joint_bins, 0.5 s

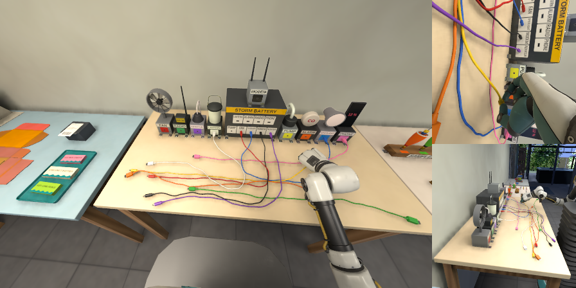R joints 1 28 119 10 -60 -38, 495 -386 52, 44 -59 -68, 80 60 0, 1, tips 17 36 106, 19 57 109, 6 46 62, -10 43 56, -22 42 50. Torso joints 333. Base. Camera 94 2 583, 67 6 -74, 8 -100 -1

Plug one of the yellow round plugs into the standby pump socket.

144 160 109 229 148 53 0 128 128 128 128 127 128 128 128 128 128 128 128 128 128 128 128 128 128 128
